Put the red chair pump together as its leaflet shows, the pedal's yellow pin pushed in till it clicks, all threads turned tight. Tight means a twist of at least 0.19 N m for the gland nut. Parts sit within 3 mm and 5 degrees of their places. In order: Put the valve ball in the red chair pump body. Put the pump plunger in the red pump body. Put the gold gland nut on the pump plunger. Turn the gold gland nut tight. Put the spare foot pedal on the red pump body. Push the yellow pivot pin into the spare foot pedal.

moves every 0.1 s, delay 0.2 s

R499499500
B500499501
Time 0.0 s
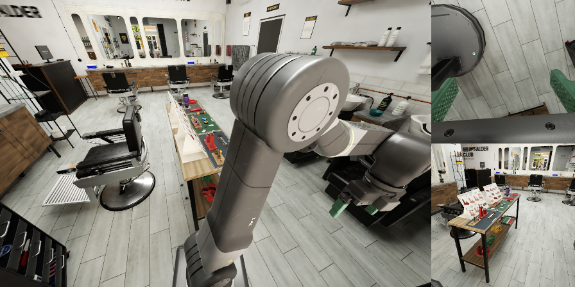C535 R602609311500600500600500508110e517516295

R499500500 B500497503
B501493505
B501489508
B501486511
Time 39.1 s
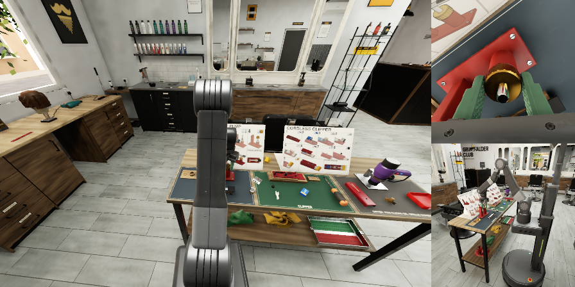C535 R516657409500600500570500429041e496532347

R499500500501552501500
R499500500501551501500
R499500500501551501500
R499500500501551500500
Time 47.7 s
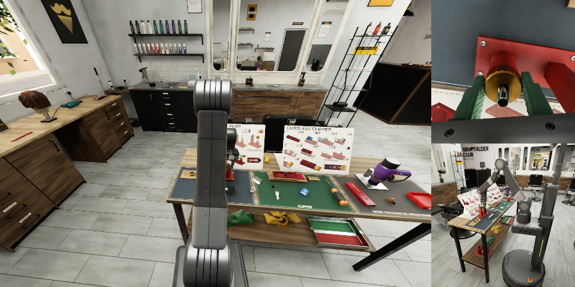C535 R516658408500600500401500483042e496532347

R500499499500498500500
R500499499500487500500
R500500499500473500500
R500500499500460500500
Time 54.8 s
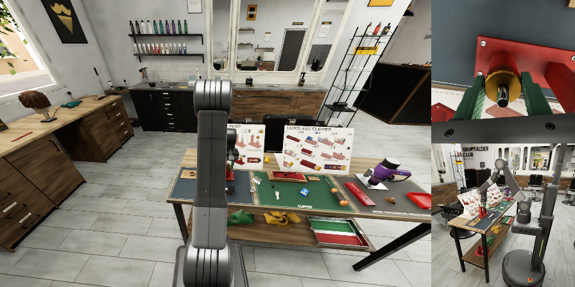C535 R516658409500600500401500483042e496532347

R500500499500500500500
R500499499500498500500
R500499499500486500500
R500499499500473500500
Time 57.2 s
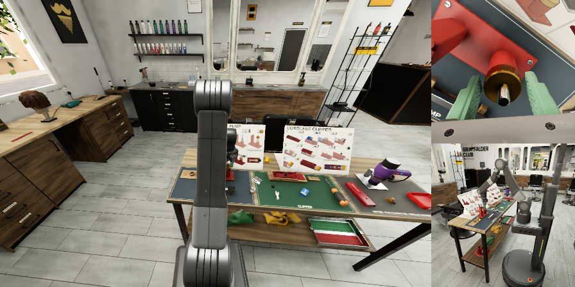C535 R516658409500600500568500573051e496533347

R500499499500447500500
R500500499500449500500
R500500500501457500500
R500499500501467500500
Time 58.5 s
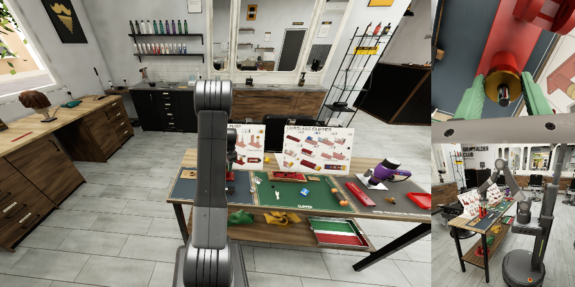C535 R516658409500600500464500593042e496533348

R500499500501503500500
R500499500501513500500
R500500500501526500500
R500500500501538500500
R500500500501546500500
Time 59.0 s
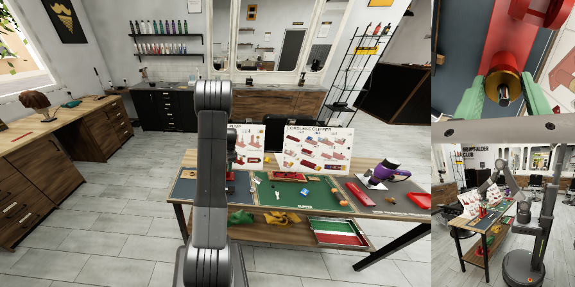C535 R516658409500600500483500599042e496533347

R500500500501549500500
R500500500501550500500
R500500500500551500500
R500500500500551500500
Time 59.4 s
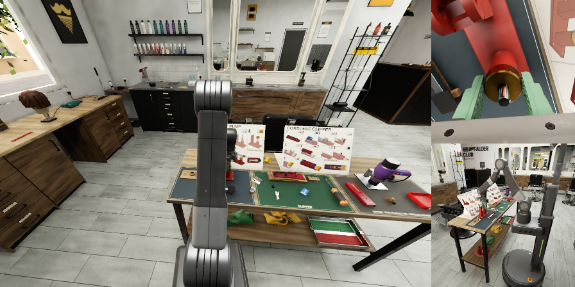C535 R516658409500600500553500585042e496533347

R500500500500550500500
R500500500500550500500
R500500500500551500500
R500500499500551500500
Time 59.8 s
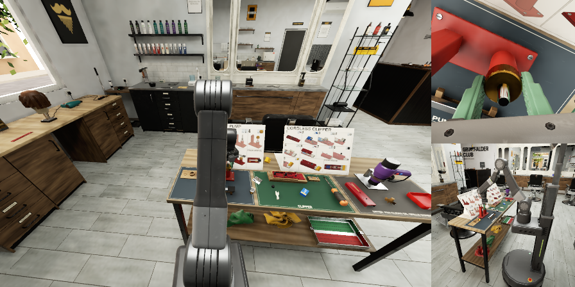C535 R516658409500600500597500524042e496533348

R500500499500550500500
R499500499500550500500
R499500500500550500500
R499500500500550500500
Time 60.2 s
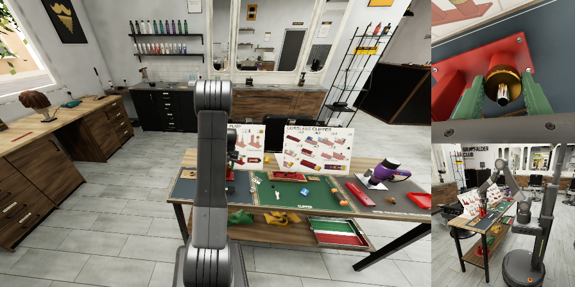C535 R516658409500600500586500449042e496533347

R500500500501550500500
R500500500501550500500
R499500500500550500500
R499500500501550500500
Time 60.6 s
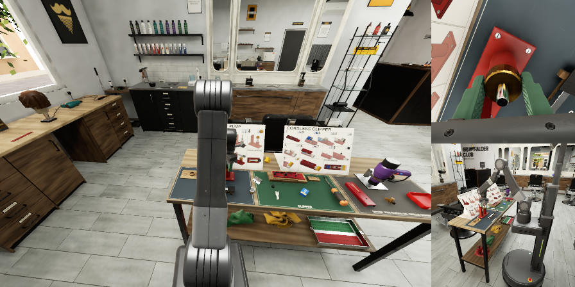C535 R516658409500600500527500404042e496533348

R499500500501550500500
R499500500501549501500
R499500500501542500500
R500500500501533500500
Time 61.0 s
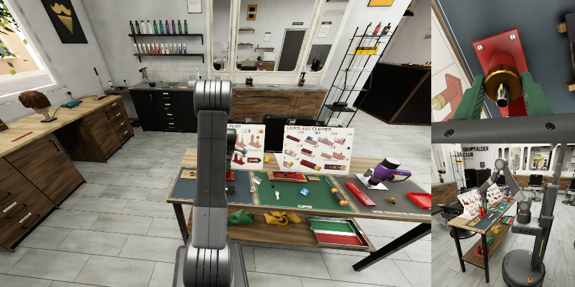C535 R516658409500600500453500412042e496533348

R500499500500519500500
R500499499
hold
hold
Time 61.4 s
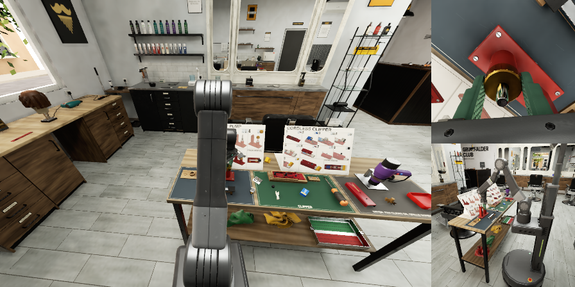C535 R516658409500600500429500430041e496533347

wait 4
R501499498500504500500
R501499498500507500500
R501499498500508500500
R501499498500508500500
R501499498500506500500
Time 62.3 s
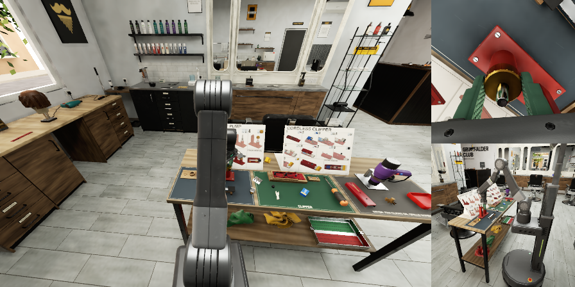C535 R516658408500600500425500434041e496533347

R500499499
hold
hold
R500499499501502500511
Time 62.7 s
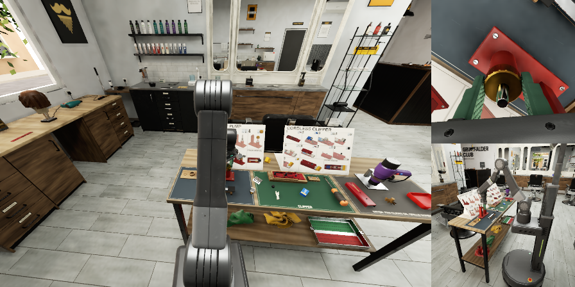C535 R516658408500600500422500438041e496533347

hold
R500499499500501500500
hold
hold
hold
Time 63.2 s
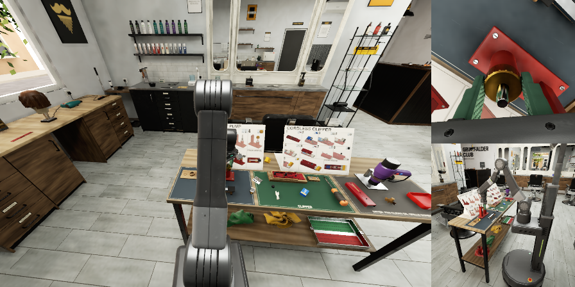C535 R516658409500600501422500438052e496533347

R500497499
R500492499
R500483498
R499473497500499500500
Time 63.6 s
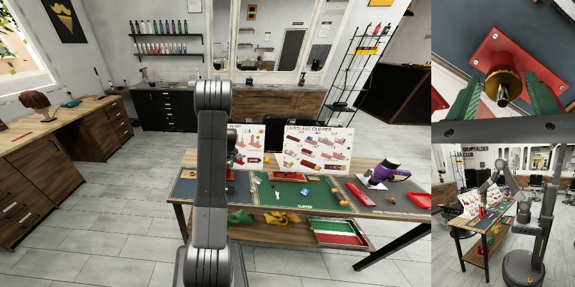C535 R516658408500600500421500438052e496532346

R496466493500495500482
R493463488500491500500
R491466482500486500500
R489473478500482500500
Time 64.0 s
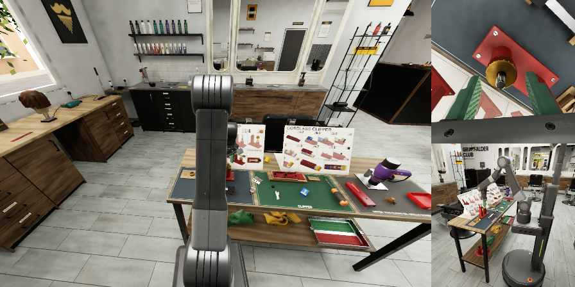C535 R515645407500600501425500434052e495526336

R487488476500481500500
R487507475499480500500
R487524475499479500500
R487535475500478500500
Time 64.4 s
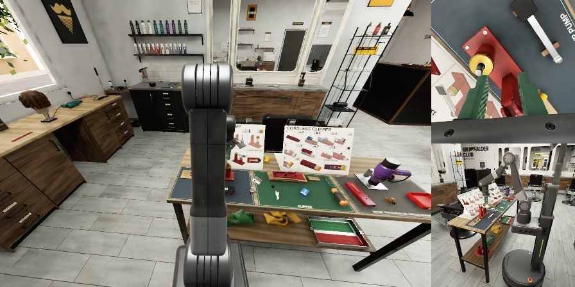C535 R510637397500600501445501417034e493521326

R486540475500478500500
R487540475500479500500
R489533479500483500500
R492523485500488500500
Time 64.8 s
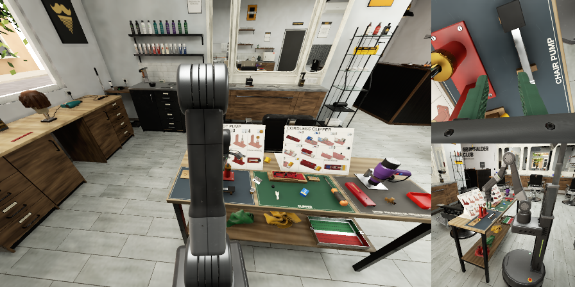C535 R504653387500600500476500403034e490523330

R496513491500493500500
hold
hold
R500499499
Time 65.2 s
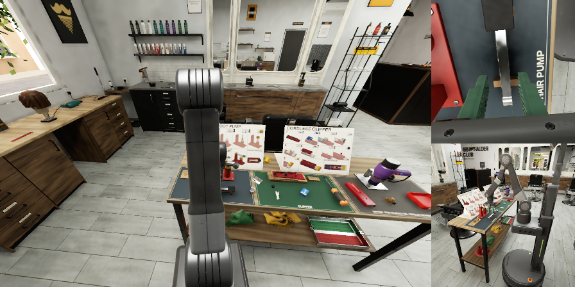C535 R501662381500600500492500400034e489524334

hold
R500502499
R500507499
R500514499
R500521500
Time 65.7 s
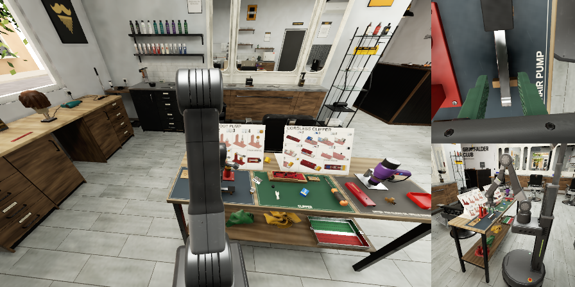C535 R501663381500600500491500400034e489525335

R500522500
R500517499
R500509499
hold
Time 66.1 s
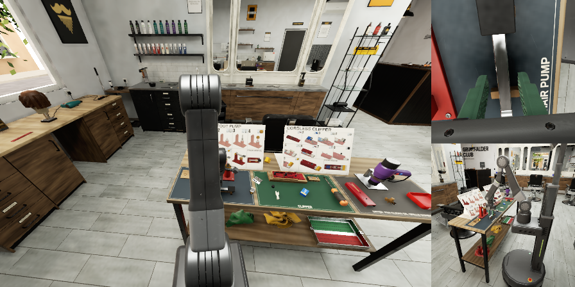C535 R501671381500600500491500400034e488530343

hold
R500499499500500500466
hold
hold
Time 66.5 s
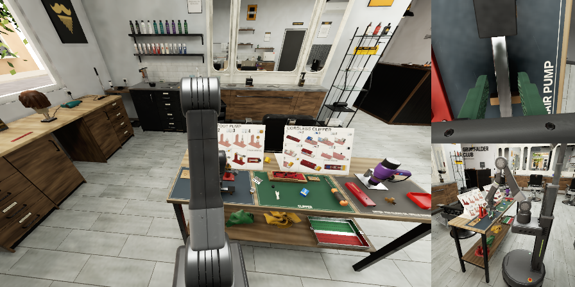C535 R501673381500600500491500400034e488530344

hold
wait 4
R500496499
R500491499
R501484501
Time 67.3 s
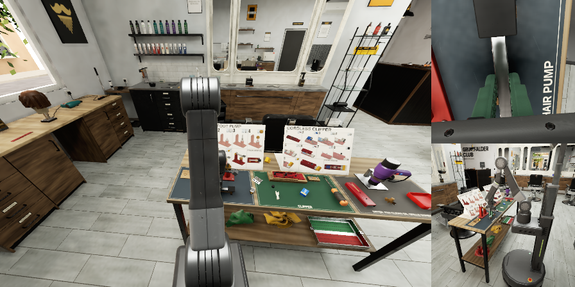C535 R501673381500600500491500400014e488530344

R501477504
R503470510
R505465517
R507462524
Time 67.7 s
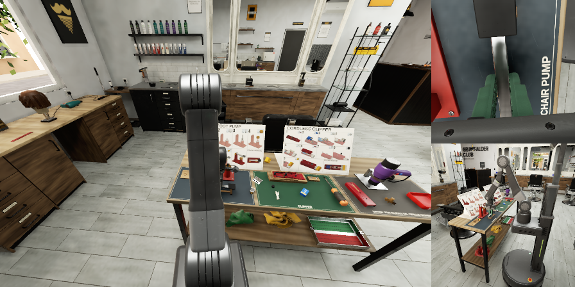C535 R502665383500600500491500400014e489526336

R507460527
R508459528
R508461528
R507469526
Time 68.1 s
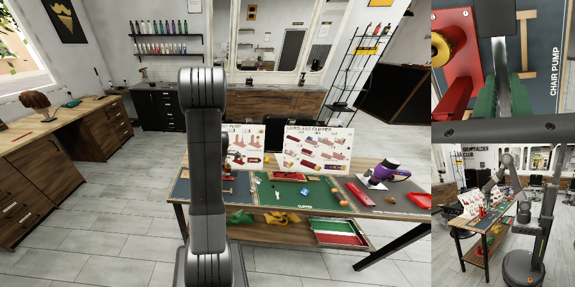C535 R505648394500600500491500400014e491523330

R506479523
R505492519
R504503515
R502506510
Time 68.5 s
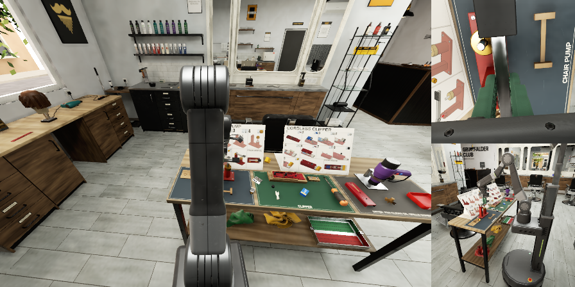C535 R508636405500600500491500400014e492524332

R501505506
hold
hold
R500499499
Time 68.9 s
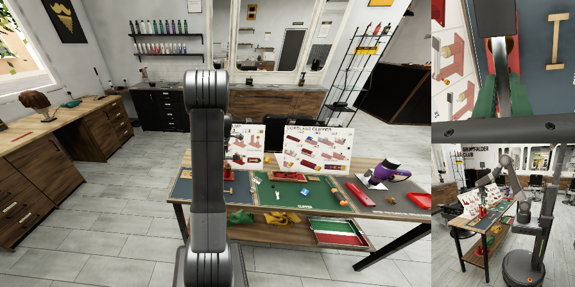C535 R509639409500600500491500400014e493525336

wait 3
R500500499
R500502499
R499505499
R499508499500499500500
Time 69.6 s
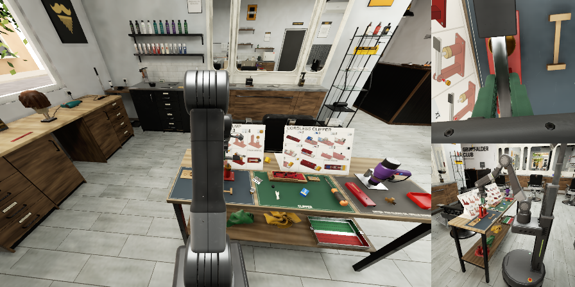C535 R509639409500600500491500400014e493526336

R499510499
R500510498
R500509498
R500509499
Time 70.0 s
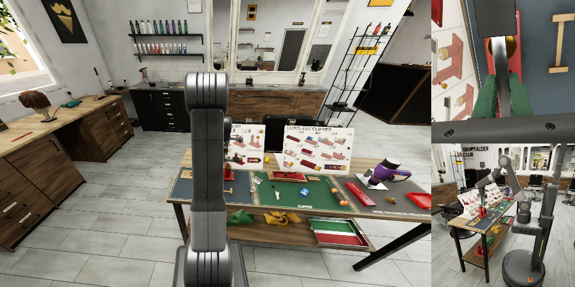C535 R508644409500600500492500400014e492527339

R500507499
R500504499
hold
hold
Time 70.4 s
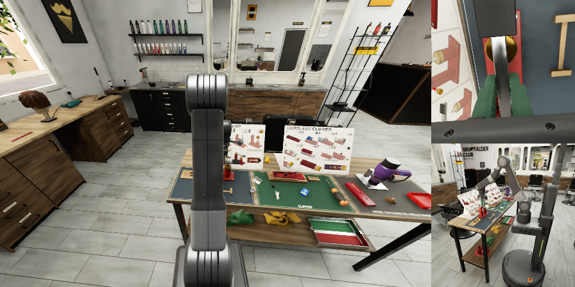C535 R508647409500600500492500400014e493528340

hold
hold
R500500499500500500516
hold
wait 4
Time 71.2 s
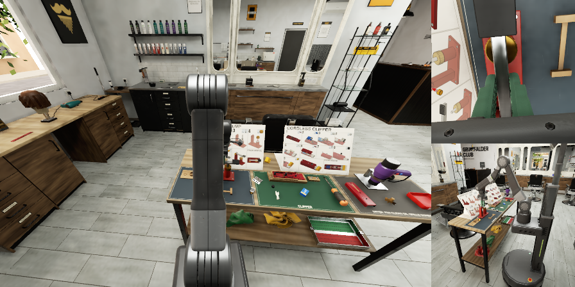C535 R509647409500600500492500400030e493528341

R499497499
R499492499
R499486499
R499480498500499500500
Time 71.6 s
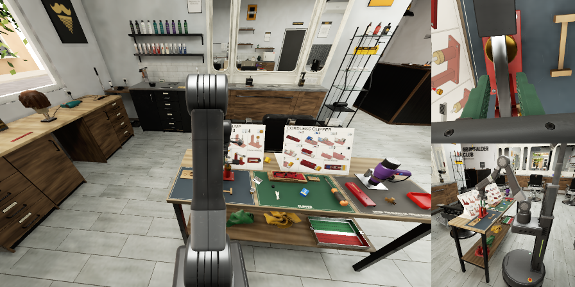C535 R508646409500600500492500400030e492528340

R496479498500495499504
R492481496500490499500
R487486495500485499500
R483490494500480498500
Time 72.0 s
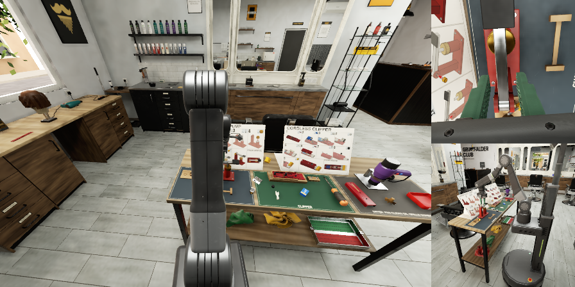C535 R506638409501600500500500400030e491525335

R479496492501476497500
R475501491502473497500
R472507491502470497500
R471513491502468497500
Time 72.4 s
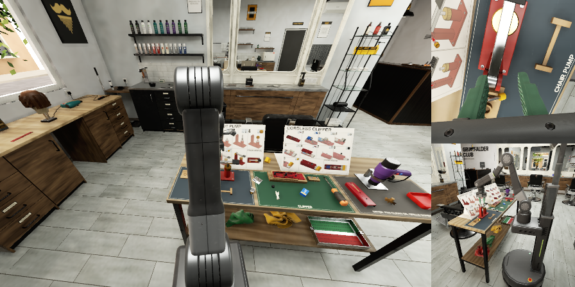C535 R497636406504600502535501406034e487523330

R472519491502468497500
R474525492503468498500
R475530492503467498500
R475533493503467498500
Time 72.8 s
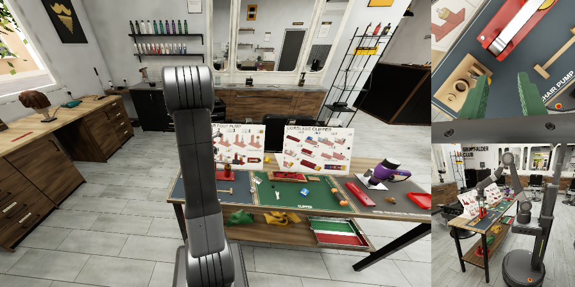C535 R485644402506599509575501434034e482523330

R477532493503470499500
R480528494503474499500
R485522495503480499500
R490516496502486500500
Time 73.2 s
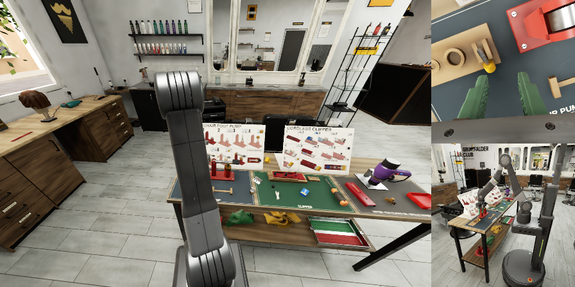C535 R475658400504599515597500475034e475527335

R494511497501491500500
R497506498501495500500
R499502499501497501500
R500500499
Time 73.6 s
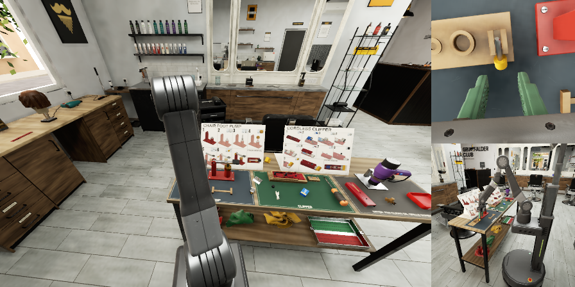C535 R472664399502598518600500491034e473529338

R500500499500500500500
hold
hold
R501504500
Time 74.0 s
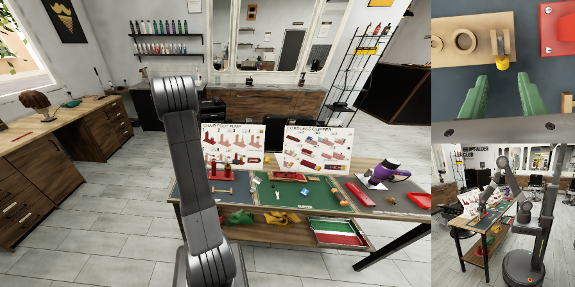C535 R471664399501598518600500492034e473529338

R501510501
R501518503500501500500
R501522504
R500520504500501500500
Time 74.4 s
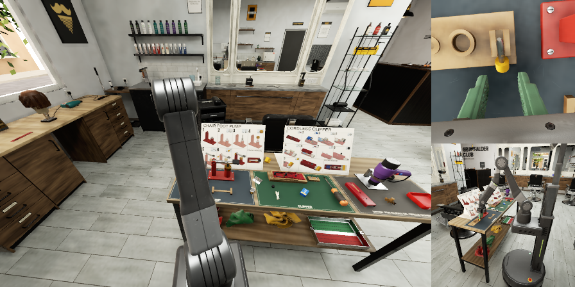C535 R471669400501598518600500491034e471532342

R500513502
R500506500
R501501499
hold
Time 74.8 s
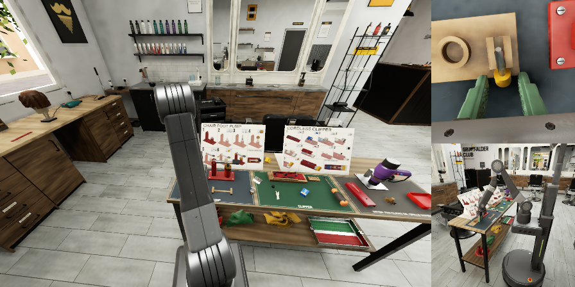C535 R471675401501598518600500490034e470536348

R501500499500500500473
hold
hold
hold
hold
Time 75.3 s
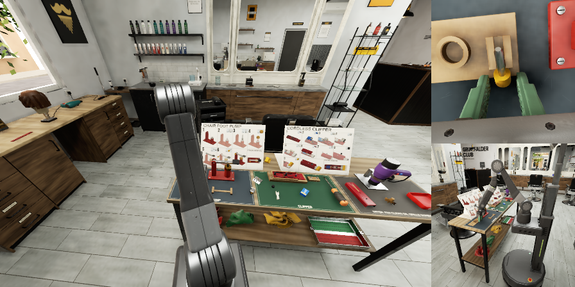C535 R472675401501598518600500490017e470536348

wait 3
R500495499
R500489498
R501479497499500500500
R502471496498500500500
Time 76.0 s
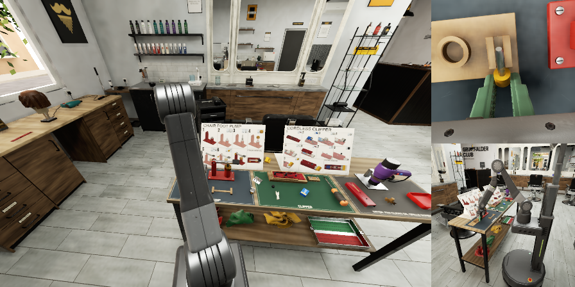C535 R472673401502598518600500491016e470534346

R503465496496500500500
R505461495492500501500
R510459494488500501500
R517458491485500501500
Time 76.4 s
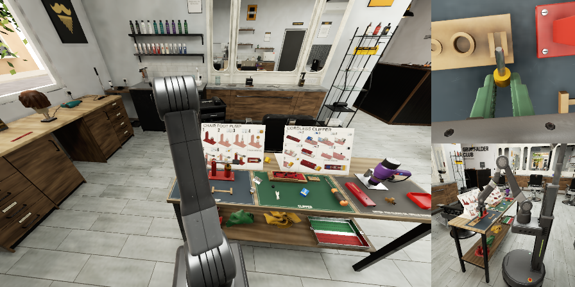C535 R473658399501599511600500491016e475527336

R524457488480499502500
R530458486477499502500
R531468487476500502500
R528482488477500502500
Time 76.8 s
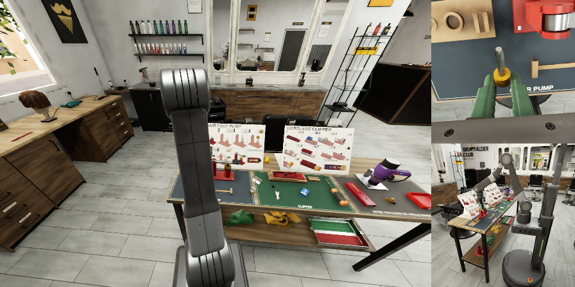C535 R482640395498599484600500491016e483524332

R522505490480500501500
R516524491484500500500
R509528494489499500500
R505522496493499501500
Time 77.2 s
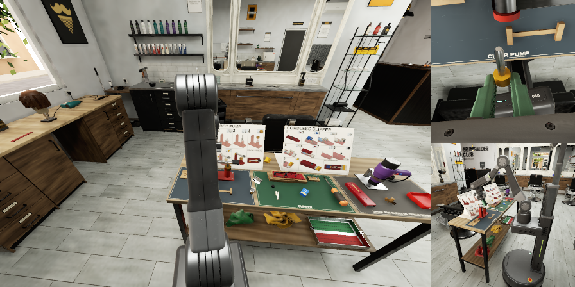C535 R492641390496590456600500491016e486531344

R502512497
hold
hold
hold
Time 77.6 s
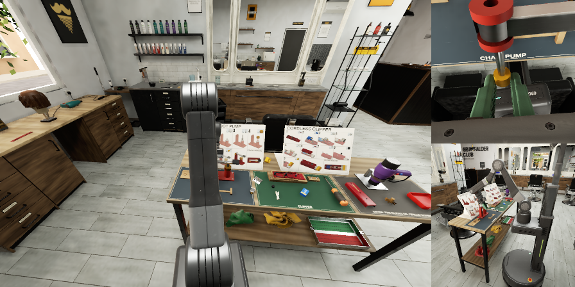C535 R493647390496586450600500492016e486535350

R500499501
R500499504500501500500
R500499507
R501499509
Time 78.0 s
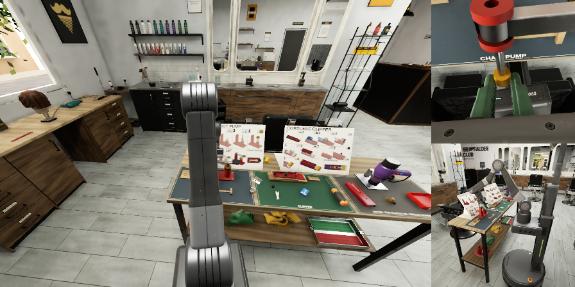C535 R493647391496586450600500492016e486535350

R501499511
R501499512
R501500512
R502500512
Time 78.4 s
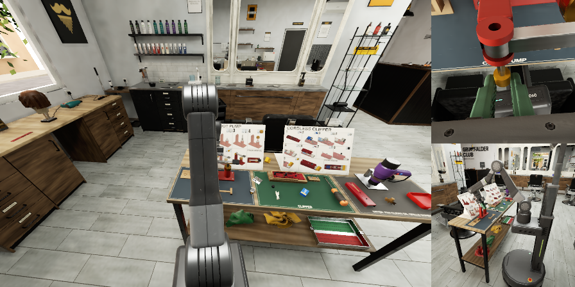C535 R493646396495586450600500491016e486537353

R502500513
R502500514
R501499513
R501499510
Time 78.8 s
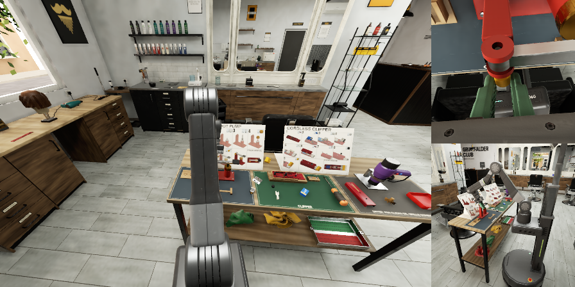C535 R494647401495586449600500491016e487540357

hold
hold
hold
R500499503
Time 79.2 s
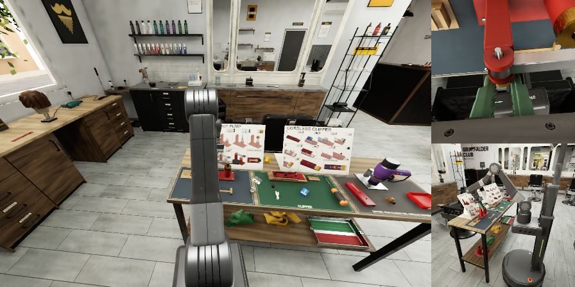C535 R494647402495586449600500491017e487541358

R500499502502500499500
R500499500
R500499499
R500499498
hold
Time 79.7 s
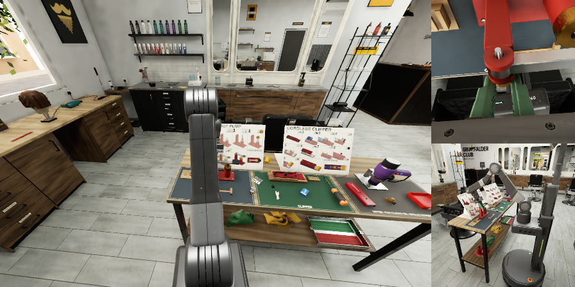C535 R494647401496586450600500491017e487541357

hold
hold
R500499498500500500515
hold
hold
